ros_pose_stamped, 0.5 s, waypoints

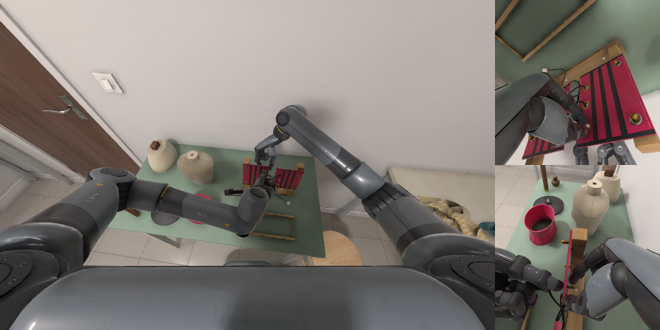R 498 -73 1016, -50 -8 -86, 36 88 -29, 6, tips 17 29 123, 25 61 125, 6 44 74, -13 40 66. L 461 -69 1014, 97 -20 -14, 19 30 94, 0, tips 16 -39 124, 24 -53 125, 6 -44 72, -13 -41 64. Head 0 56. Camera 122 0 1576, 56 0 -83, 0 -100 0
right_pose: {position: {x: 0.4984, y: -0.0728, z: 1.0156}, orientation: {x: -0.220, y: -0.940, z: 0.099, w: 0.241}}
right_gripper: {position: 0.0065}
right_thumb: {thumb_x: 0.0172, thumb_y: 0.0293, thumb_z: 0.1233}
right_index: {index_x: 0.0248, index_y: 0.0611, index_z: 0.1248}
right_middle: {middle_x: 0.0056, middle_y: 0.0435, middle_z: 0.0745}
right_ring: {ring_x: -0.0131, ring_y: 0.0401, ring_z: 0.0663}
left_pose: {position: {x: 0.4606, y: -0.0689, z: 1.0138}, orientation: {x: 0.496, y: 0.568, z: 0.325, w: 0.571}}
left_gripper: {position: 0.0000}
left_thumb: {thumb_x: 0.0159, thumb_y: -0.0387, thumb_z: 0.1241}
left_index: {index_x: 0.0240, index_y: -0.0529, index_z: 0.1255}
left_middle: {middle_x: 0.0056, middle_y: -0.0437, middle_z: 0.0716}
left_ring: {ring_x: -0.0132, ring_y: -0.0407, ring_z: 0.0635}
head: {pan: -0.001, tilt: 0.972}

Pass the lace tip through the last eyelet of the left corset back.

right_pose: {position: {x: 0.4983, y: -0.0711, z: 1.0153}, orientation: {x: -0.220, y: -0.940, z: 0.099, w: 0.241}}
right_gripper: {position: 0.0000}
right_thumb: {thumb_x: 0.0172, thumb_y: 0.0333, thumb_z: 0.1234}
right_index: {index_x: 0.0247, index_y: 0.0554, index_z: 0.1248}
right_middle: {middle_x: 0.0056, middle_y: 0.0436, middle_z: 0.0742}
right_ring: {ring_x: -0.0132, ring_y: 0.0399, ring_z: 0.0660}
left_pose: {position: {x: 0.4603, y: -0.0691, z: 1.0138}, orientation: {x: 0.496, y: 0.568, z: 0.325, w: 0.571}}
left_thumb: {thumb_x: 0.0174, thumb_y: -0.0429, thumb_z: 0.1226}
left_index: {index_x: 0.0241, index_y: -0.0487, index_z: 0.1238}
left_middle: {middle_x: 0.0056, middle_y: -0.0437, middle_z: 0.0715}
left_ring: {ring_x: -0.0132, ring_y: -0.0407, ring_z: 0.0639}
